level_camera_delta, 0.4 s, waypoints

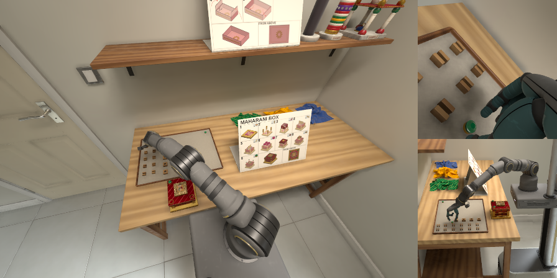R -306 681 541, 0 100 0, -23 0 97, 15, tips 13 19 104, 12 59 106, 6 36 62. Base. Camera 715, 0 75 67, 100 0 0

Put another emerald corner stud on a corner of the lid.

R499516502500499501489t500507500i501490500m500500500 B500500500
